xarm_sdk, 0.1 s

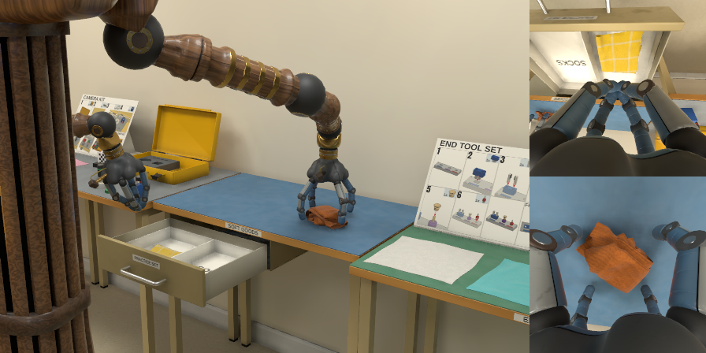R 789 -500 172, 0 1 -100, 70 71 0, 158, tips 0 -89 179, 89 0 179, 0 89 179, -89 0 179. L 537 53 212, 29 -19 -94, -39 87 -30, 3, tips 0 11 179, 11 0 180, -1 -12 180, -11 0 180. Base. Camera -1070 -949 795, 91 32 -26, 34 -94 0
right.set_servo_cartesian([789.1, -500.3, 171.9, 179.8, -0.3, 135.6])
right.set_gripper_position(688)
right.move_thumb(0.0, -89.0, 178.9)
right.move_index(88.7, 0.1, 179.1)
right.move_middle(0.4, 88.7, 178.8)
right.move_ring(-89.0, -0.1, 179.0)
left.set_servo_cartesian([536.8, 53.3, 212.0, -162.4, 10.5, -152.3])
left.set_gripper_position(15)
left.move_thumb(0.0, 11.3, 179.2)
left.move_index(10.6, -0.3, 180.1)
left.move_middle(-0.6, -11.7, 180.1)
left.move_ring(-11.4, -0.1, 179.6)
base.move(0.0, 0.0, 0.0)

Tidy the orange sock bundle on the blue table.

right.set_servo_cartesian([789.9, -501.5, 157.6, 179.8, 0.1, 135.6])
right.set_gripper_position(690)
right.move_thumb(0.0, -88.8, 178.8)
right.move_index(89.1, 0.1, 179.0)
right.move_middle(0.4, 89.1, 178.7)
right.move_ring(-89.5, -0.1, 178.9)
left.set_servo_cartesian([536.4, 53.3, 212.1, -162.3, 10.5, -152.3])
left.set_gripper_position(0)
left.move_thumb(0.0, 6.9, 176.7)
left.move_index(4.6, -1.3, 176.1)
left.move_middle(-1.4, -4.9, 176.5)
left.move_ring(-4.9, -0.2, 176.1)
base.move(-0.1, 0.0, 0.0)
